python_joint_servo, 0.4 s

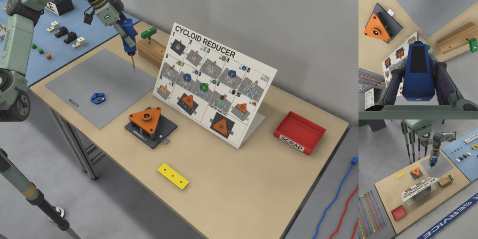R joints -42 115 51 105 -111 -96 -35, 638 -186 277, 34 -28 -90, 66 75 2, 41. Torso joints 584. Base. Camera 131 -858 831, 47 43 -77, 65 -76 -2
arm.servo_j([-0.726, 2.004, 0.895, 1.840, -1.933, -1.667, -0.614])
arm.gripper.move(0.041)
torso.move(0.584)
base.move(0.000, 0.000, 0.000)

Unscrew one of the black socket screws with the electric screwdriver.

arm.servo_j([-0.558, 2.028, 0.833, 1.946, -1.954, -1.699, -0.840])
arm.gripper.move(0.032)
